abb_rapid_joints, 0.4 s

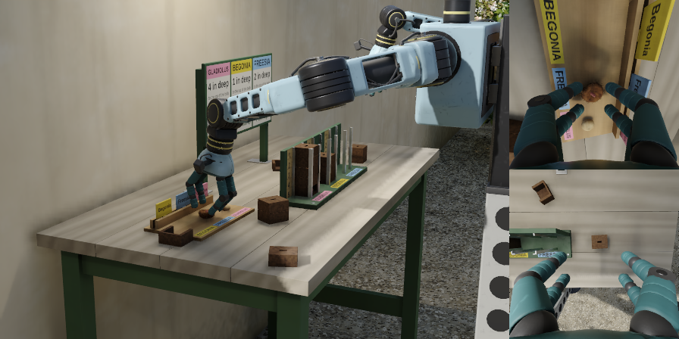R joints 87 105 -70 137 -86 88 -57, 351 -368 239, 26 0 -97, 0 -100 0, 74, tips 19 -45 131, 19 45 131, -19 45 131, -19 -45 131. L joints 78 65 -96 92 -103 62 29, 528 361 42, 22 0 -97, 97 -4 22, 30, tips 18 23 131, 19 -23 131, -19 -23 131, -19 24 131. Torso joints 709. Base. Camera -214 1718 498, 41 -88 -24, -91 -42 0
T_ROB_R: MoveAbsJ [86.7,104.6,-70.1,136.6,-85.6,88.1,-57.4], vmax, fine, tool0;
T_ROB_R: g_MoveTo 74.3;
T_ROB_R: Set_thumb [18.7,-45.3,131.0];
T_ROB_R: Set_index [18.6,45.3,131.2];
T_ROB_R: Set_middle [-18.6,45.5,130.6];
T_ROB_R: Set_ring [-18.6,-45.4,131.3];
T_ROB_L: MoveAbsJ [78.4,65.1,-96.0,92.2,-102.8,62.5,28.6], vmax, fine, tool0;
T_ROB_L: g_MoveTo 30.1;
T_ROB_L: Set_thumb [18.5,23.0,131.0];
T_ROB_L: Set_index [18.6,-23.3,130.9];
T_ROB_L: Set_middle [-18.6,-22.9,130.7];
T_ROB_L: Set_ring [-18.6,23.6,130.7];
Set_torso [708.9];
Set_base [0.0,0.0,0.0];

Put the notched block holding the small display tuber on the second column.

T_ROB_R: g_MoveTo 74.4;
T_ROB_R: Set_thumb [18.7,-45.5,131.0];
T_ROB_R: Set_index [18.6,45.3,131.1];
T_ROB_R: Set_middle [-18.6,45.6,130.6];
T_ROB_R: Set_ring [-18.6,-45.3,131.4];
T_ROB_L: MoveAbsJ [77.2,64.2,-96.3,90.9,-103.4,61.0,28.6], vmax, fine, tool0;
T_ROB_L: g_MoveTo 29.0;
T_ROB_L: Set_thumb [18.5,22.8,131.7];
T_ROB_L: Set_index [18.6,-22.6,131.7];
T_ROB_L: Set_middle [-18.6,-22.2,131.5];
T_ROB_L: Set_ring [-18.6,22.8,131.4];
Set_base [0.0,-0.1,0.0];
